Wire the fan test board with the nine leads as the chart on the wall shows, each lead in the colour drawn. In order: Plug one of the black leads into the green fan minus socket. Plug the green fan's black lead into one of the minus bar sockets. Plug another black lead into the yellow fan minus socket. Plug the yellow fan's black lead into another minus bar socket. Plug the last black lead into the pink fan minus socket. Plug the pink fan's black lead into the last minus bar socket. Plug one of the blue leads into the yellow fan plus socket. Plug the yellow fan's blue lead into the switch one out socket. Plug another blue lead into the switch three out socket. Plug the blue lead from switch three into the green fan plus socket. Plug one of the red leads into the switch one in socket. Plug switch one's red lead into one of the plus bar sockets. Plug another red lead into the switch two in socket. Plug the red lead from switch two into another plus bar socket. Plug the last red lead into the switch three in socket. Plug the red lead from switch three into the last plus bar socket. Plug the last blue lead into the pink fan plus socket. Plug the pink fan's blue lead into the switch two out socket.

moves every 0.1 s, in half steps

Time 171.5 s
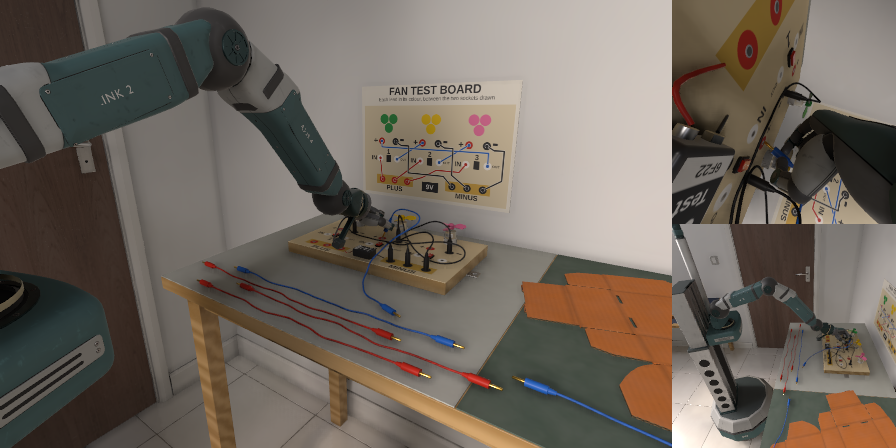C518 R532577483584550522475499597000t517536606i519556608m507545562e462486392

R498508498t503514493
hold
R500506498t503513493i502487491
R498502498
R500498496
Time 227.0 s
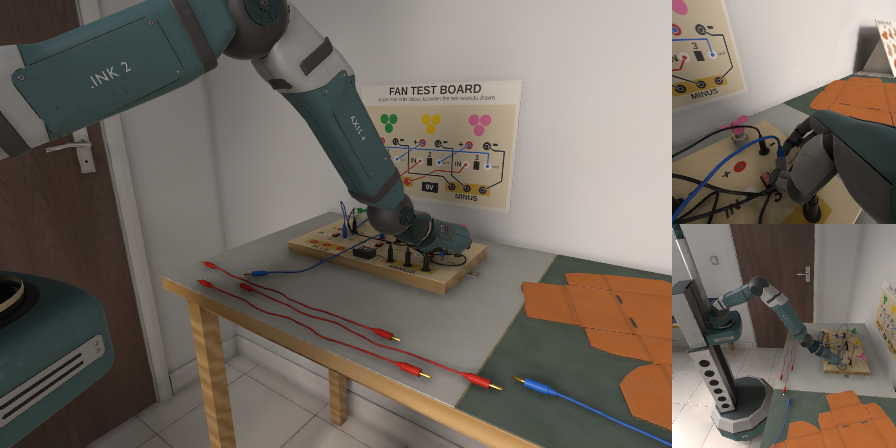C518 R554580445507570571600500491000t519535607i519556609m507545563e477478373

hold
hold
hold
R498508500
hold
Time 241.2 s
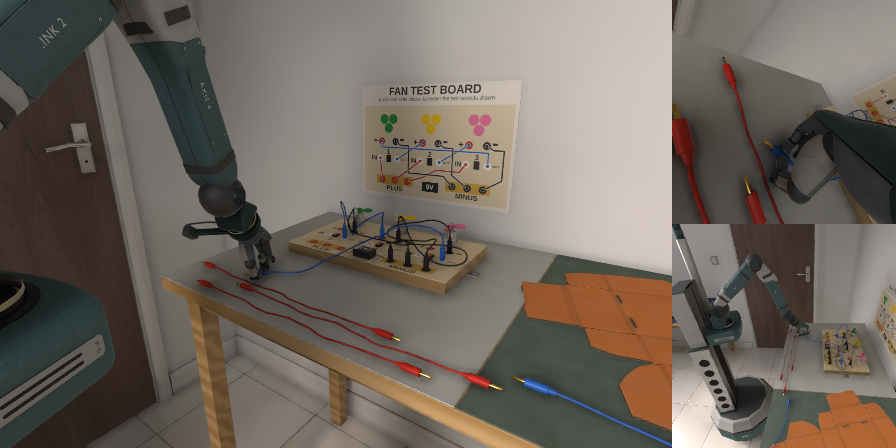C518 R460591446513599497519500598000t518537605i518556607m507544570e439458385

R500478500i503488492m500500497
R500470500m500500497
R500462500
R500458500m500500497
R500470500
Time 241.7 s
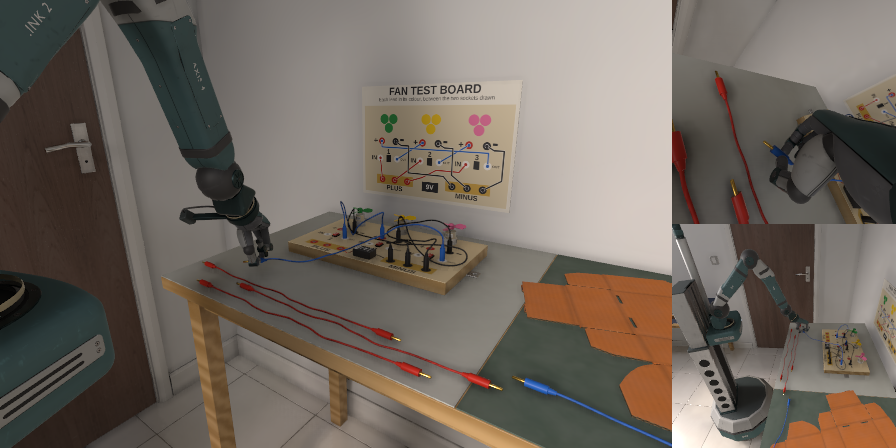C518 R460583446513599498519500598000t518537605i519556608m507544565e437452380

hold
Rm500501498
hold
R502496500
R510478508500498496500
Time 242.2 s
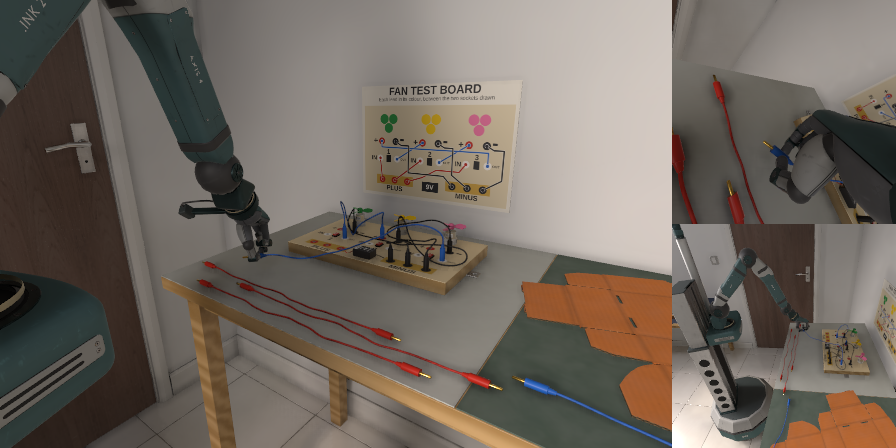C518 R460581446513599498519500598000t518537605i519556608m507545563e437451378

R519456519502494492500
R531438531505490486500
R544432544505486482500
R556438556505486478500
R563452563507484476500
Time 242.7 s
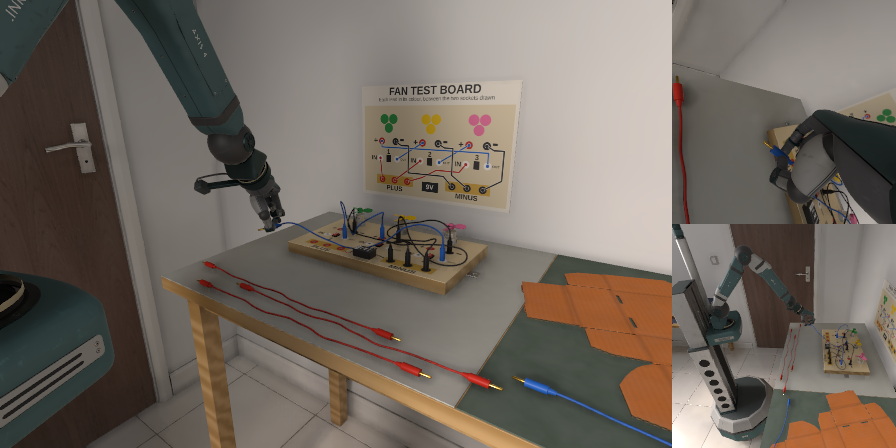C518 R470567456525597503509495599000t518537605i519556608m507545562e437448374

R569466567507484474500
R571474569505484474500
R571478571505484474500
R571478569505484472500
R567482565505484470500
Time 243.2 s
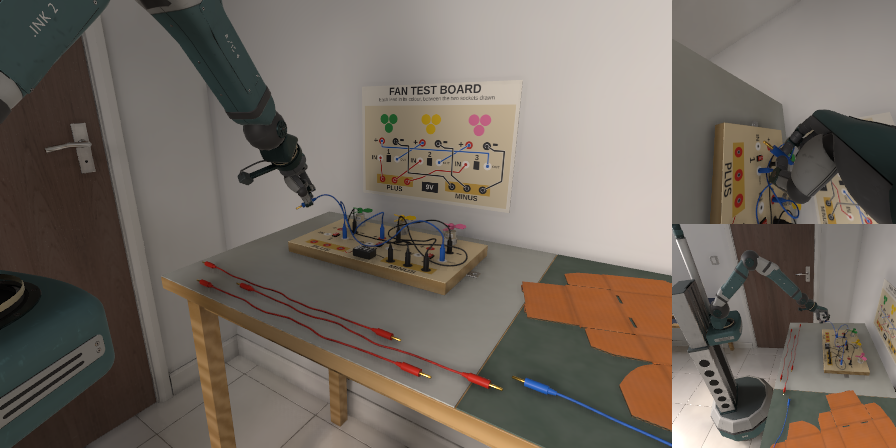C518 R489559474546588512493491599000t518537605i519556608m507545562e442455380

R561484559505484468500
R552488552505482466500
R544492546505482466500t500511495i503487491
R538496538503484466500
R535500534503484466500
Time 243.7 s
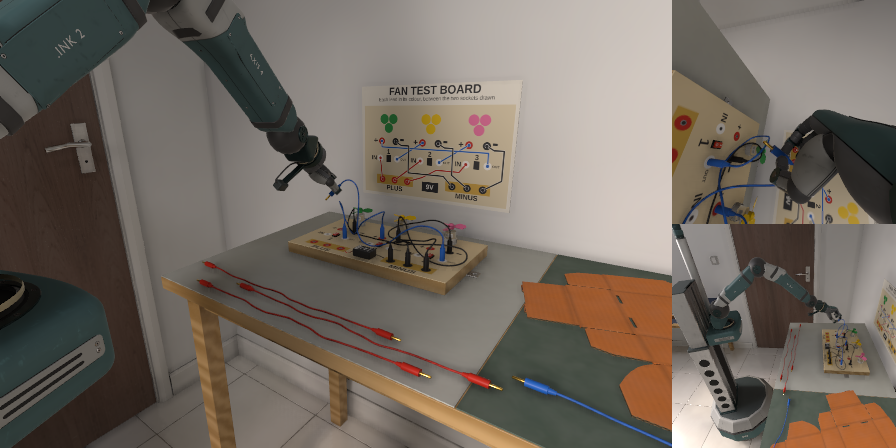C518 R502556487565573522476492597000t518537605i519556608m507545562e447464386

R531506531503486466500
R527514529501486468500
R523538525501488470500
R519562519501492476500
R511576513501496486500
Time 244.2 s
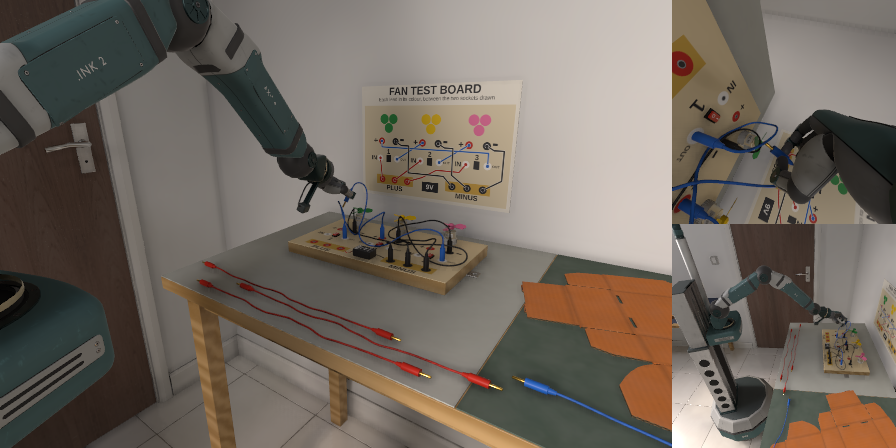C518 R511562496580550532463500593000t518537605i519556608m507545562e451475393

R502574508500498494500
R489556516500498498500
R485534527500496500500t501513494i503486492
R485516531
R487510525500498500500
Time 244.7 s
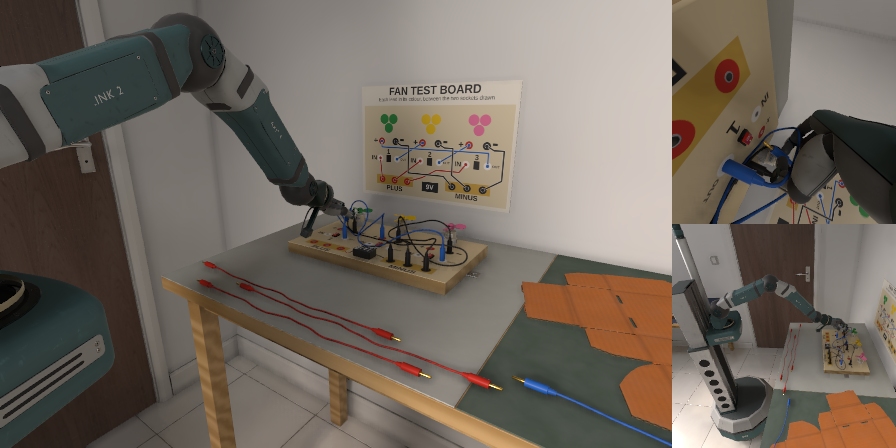C518 R509575501580549535460501592000t518537605i519556608m507545562e452486398

R491504516502498500500
R496502508
hold
hold
R498500500
hold
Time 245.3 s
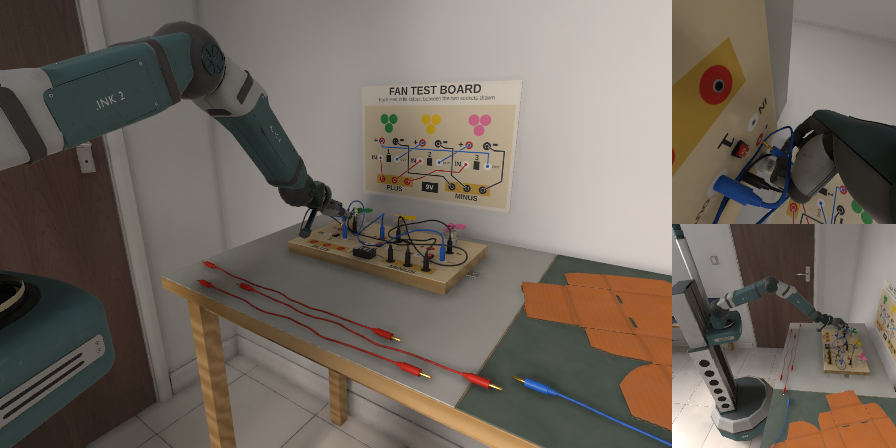C518 R508575503580548536459500591000t518537606i518556608m507545562e451488399

hold
hold
R498504500
R498508500
R498508500498500500500
R500506500
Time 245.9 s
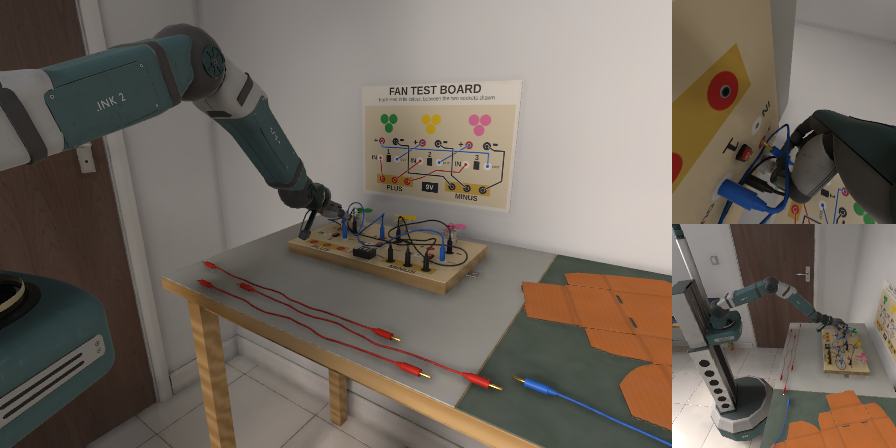C518 R507576503580549536459500591000t518537606i518556608m507545562e451489399

R500506500500500500500
R500508500
hold
Rt502514493i503485491
hold
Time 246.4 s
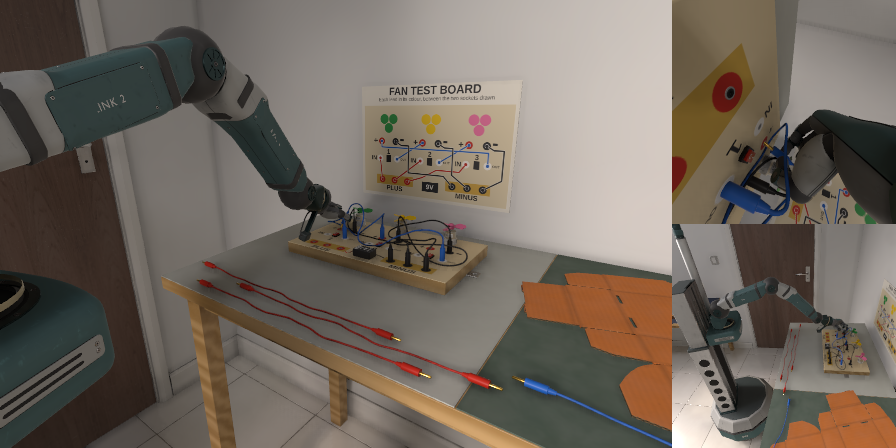C518 R508577503580548536459500591000t517537606i519556609m507545562e451489399

hold
R500500500
R500498500
hold
hold
R500502502
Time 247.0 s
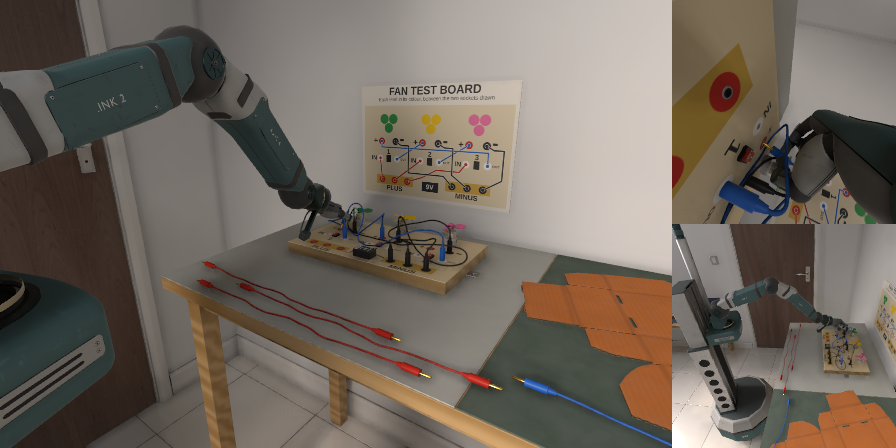C518 R507577503580549536459500591000t518537606i519556609m507545562e451489399

R500506502
hold
hold
hold
R496502498
